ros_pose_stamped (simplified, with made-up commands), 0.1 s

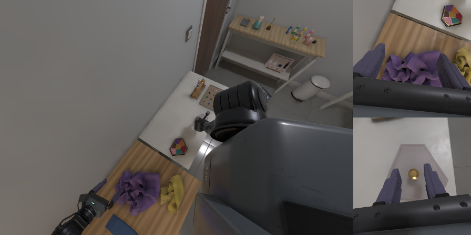R 36 -484 69, -17 -58 -80, -96 29 0, 42. L 481 65 266, -15 -69 -71, -98 18 3, 94. Base. Camera 171 -60 961, 8 -41 -91, -98 -18 0
right_pose: {position: {x: 0.0360, y: -0.4841, z: 0.0694}, orientation: {x: 0.565, y: -0.761, z: 0.192, w: 0.256}}
right_gripper: {position: 0.0425}
left_pose: {position: {x: 0.4806, y: 0.0650, z: 0.2656}, orientation: {x: 0.594, y: -0.707, z: 0.236, w: 0.303}}
left_gripper: {position: 0.0940}
base: {forward: 0.0000, left: 0.0000, turn_left: 0.000}

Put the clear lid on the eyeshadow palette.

right_pose: {position: {x: 0.0360, y: -0.4848, z: 0.0691}, orientation: {x: 0.563, y: -0.762, z: 0.188, w: 0.259}}
left_pose: {position: {x: 0.4810, y: 0.0650, z: 0.2659}, orientation: {x: 0.594, y: -0.707, z: 0.236, w: 0.303}}
base: {forward: 0.0000, left: 0.0001, turn_left: 0.000}
